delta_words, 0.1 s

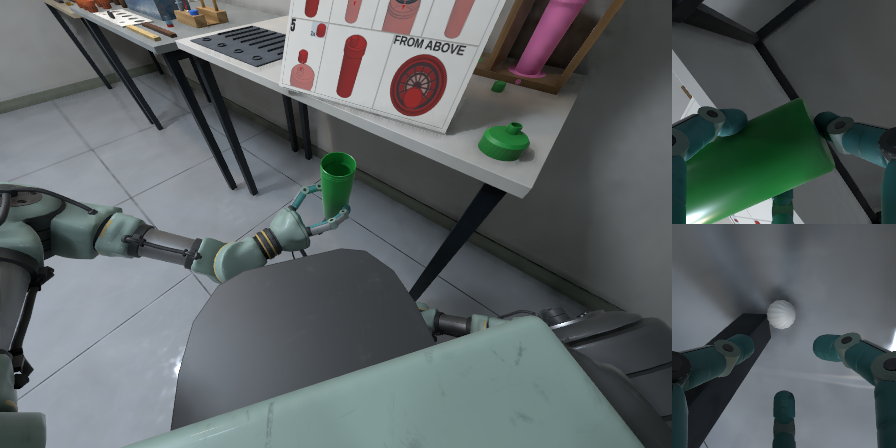R 275 927 248, 13 96 26, -96 19 -22, 51, tips 0 -34 147, 29 17 147, -29 17 147. L -3 375 341, 80 -1 60, -4 100 8, 58, tips 0 33 146, 33 -20 146, -34 -21 146. Base. Head -15 52. Camera 1040, 0 79 61, 100 0 0

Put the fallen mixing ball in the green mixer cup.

R right 16 down 13 away 9 tipleft 1 open 1t500500500i500500500m500500500 L left 11 down 6 away 1 tipaway 2 cw 9 tipleft 2 close 15t500488496i463511484m538511483 B500500500
